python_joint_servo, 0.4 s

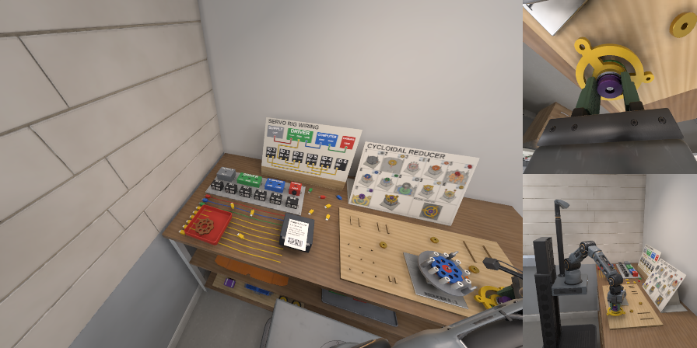R joints 55 48 75 0 56 -125, 376 -459 62, 0 0 -100, 93 -36 0, 35. Torso joints 463. Base. Head 18 42. Camera 20 192 697, 71 23 -67, 31 -95 0
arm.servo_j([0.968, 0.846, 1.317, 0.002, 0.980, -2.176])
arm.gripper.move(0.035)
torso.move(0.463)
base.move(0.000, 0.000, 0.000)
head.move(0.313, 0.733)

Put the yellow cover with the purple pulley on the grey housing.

arm.servo_j([0.966, 0.745, 1.283, 0.002, 1.114, -2.173])
arm.gripper.move(0.000)
